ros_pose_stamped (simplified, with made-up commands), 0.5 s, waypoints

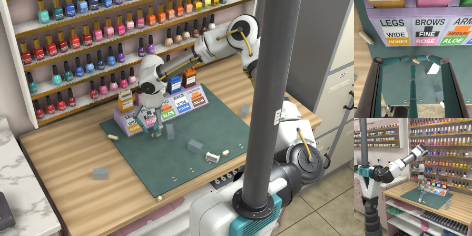R 639 -166 39, 0 0 -100, -56 -83 0, 27, tips 0 -20 199, 17 10 199, -17 10 199. Base. Camera -329 477 1192, 58 -45 -68, -59 -81 4
pose: {position: {x: 0.6385, y: -0.1656, z: 0.0385}, orientation: {x: 0.957, y: -0.292, z: 0.002, w: 0.001}}
gripper: {position: 0.0272}
thumb: {thumb_x: 0.0000, thumb_y: -0.0201, thumb_z: 0.1992}
index: {index_x: 0.0172, index_y: 0.0101, index_z: 0.1993}
middle: {middle_x: -0.0172, middle_y: 0.0100, middle_z: 0.1991}
base: {forward: 0.0000, left: 0.0000, turn_left: 0.000}

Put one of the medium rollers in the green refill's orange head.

pose: {position: {x: 0.6380, y: -0.1654, z: 0.0197}, orientation: {x: 0.957, y: -0.289, z: 0.001, w: 0.001}}
gripper: {position: 0.0173}
thumb: {thumb_x: 0.0000, thumb_y: -0.0147, thumb_z: 0.1992}
index: {index_x: 0.0121, index_y: 0.0076, index_z: 0.1993}
middle: {middle_x: -0.0132, middle_y: 0.0080, middle_z: 0.1991}
base: {forward: -0.0001, left: 0.0000, turn_left: 0.000}
